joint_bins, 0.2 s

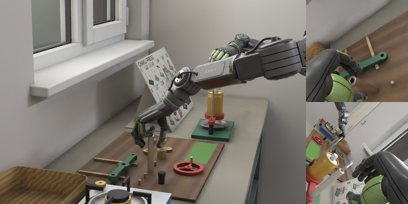R joints 52 27 -34 69 112 -78 -80, 548 -78 207, 11 58 -81, -15 81 56, 30, tips 15 25 124, 21 70 125, 4 69 125, -12 70 122, -28 72 109. L joints 98 91 -118 101 53 -45 58, 426 545 102, 0 1 -100, -88 -48 0, 35, tips 15 -22 125, 24 -71 125, 7 -72 126, -10 -40 66, -21 -39 60. Torso joints 407. Base. Camera -394 1657 588, 57 -78 -25, -80 -60 2

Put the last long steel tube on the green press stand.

128 128 128 128 128 128 128 80 128 128 128 128 128 128 128 128 128 128 128 128 128 128 128 128 128 128 128 128 128 128 92 128 128 128 128 128 128 128 128 128 128 128 128 128 128 128 128 128 128 128
